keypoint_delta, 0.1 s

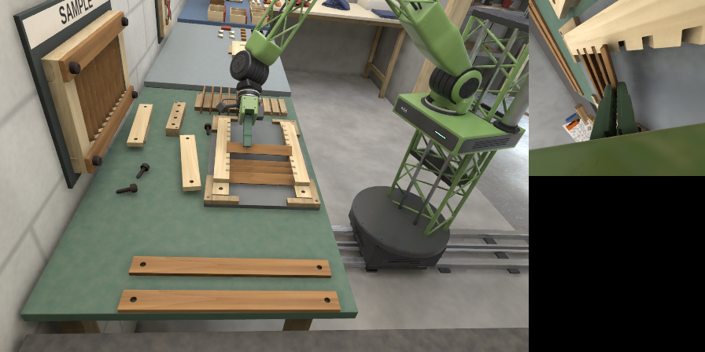R 5 518 807, 5 70 -71, -5 71 70, 5. Base. Camera 564, 6 60 80, 99 -11 0

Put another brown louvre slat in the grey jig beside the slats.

R501503497499505505500498499 B500500500
